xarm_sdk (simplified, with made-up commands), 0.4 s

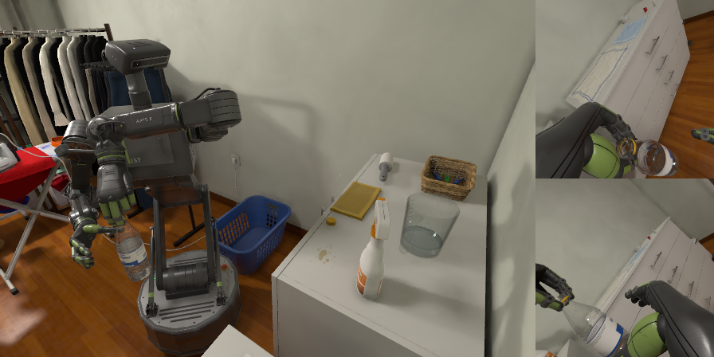R 381 -93 43, 42 91 0, 91 -42 7, 96, tips 15 -12 123, 21 106 124, 4 106 125, -13 107 122, -28 104 102. L 427 -14 148, 0 1 -100, -99 -17 0, 16, tips 15 -29 124, 24 -59 126, 6 -61 125, -10 -43 55, -22 -42 50. Camera 1033 276 562, -86 13 -49, 17 99 -3
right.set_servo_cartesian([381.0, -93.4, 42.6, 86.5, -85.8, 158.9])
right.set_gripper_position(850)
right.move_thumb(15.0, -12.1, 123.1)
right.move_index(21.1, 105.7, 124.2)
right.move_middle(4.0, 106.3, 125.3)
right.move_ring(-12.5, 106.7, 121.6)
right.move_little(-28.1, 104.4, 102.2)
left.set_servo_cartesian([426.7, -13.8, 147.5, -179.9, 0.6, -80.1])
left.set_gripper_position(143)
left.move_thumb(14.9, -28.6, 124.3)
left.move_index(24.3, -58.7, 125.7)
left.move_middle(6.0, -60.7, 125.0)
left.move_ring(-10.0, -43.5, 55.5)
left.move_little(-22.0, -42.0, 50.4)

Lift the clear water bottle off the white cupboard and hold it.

right.set_servo_cartesian([381.2, -92.8, 42.6, 87.6, -85.8, 158.0])
left.set_servo_cartesian([426.9, -12.8, 147.8, -179.9, 0.5, -80.0])
left.set_gripper_position(11)
left.move_thumb(18.4, -54.7, 115.2)
left.move_index(21.5, -45.7, 120.5)
left.move_middle(5.2, -49.1, 120.1)
left.move_ring(-10.1, -43.7, 55.3)
left.move_little(-21.6, -42.0, 50.5)
